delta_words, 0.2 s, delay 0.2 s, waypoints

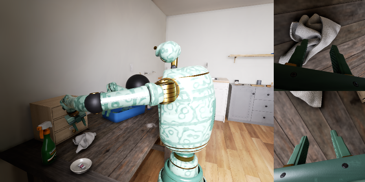R -238 396 1092, -24 94 -22, -72 -2 69, 46. L -364 417 914, 10 90 43, 72 -36 60, 47. Base. Camera 539, 0 19 98, 100 0 0

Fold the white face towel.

R right 4 down 8 away 6 tipnear 1 ccw 3 tipleft 2 L left 10 down 16 away 18 tipaway 7 cw 1 tipright 4 B500500500
